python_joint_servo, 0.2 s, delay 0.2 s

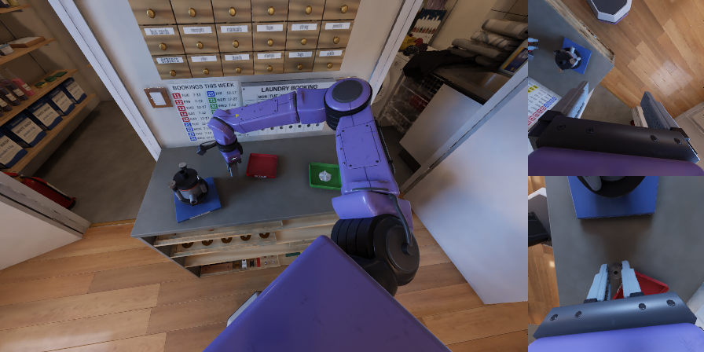R joints 119 44 49 95 86 83 -64, 538 -249 111, 0 0 -100, 98 -18 0, 23. L joints 152 -1 14 48 43 -133 60, 540 171 484, 0 0 -100, 0 100 0, 94. Torso joints 779. Base. Head -40 50. Camera 109 -49 630, 49 -41 -77, -64 -77 0
right.servo_j([2.072, 0.767, 0.863, 1.650, 1.504, 1.444, -1.112])
right.gripper.move(0.023)
left.servo_j([2.657, -0.024, 0.245, 0.831, 0.757, -2.317, 1.056])
left.gripper.move(0.094)
torso.move(0.779)
base.move(0.000, 0.000, 0.000)
head.move(-0.697, 0.880)

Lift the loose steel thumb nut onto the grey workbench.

right.servo_j([1.900, 0.776, 0.841, 1.611, 1.463, 1.272, -0.113])
right.gripper.move(0.000)
left.servo_j([2.660, -0.023, 0.244, 0.837, 0.754, -2.312, 1.052])
head.move(-0.695, 0.880)
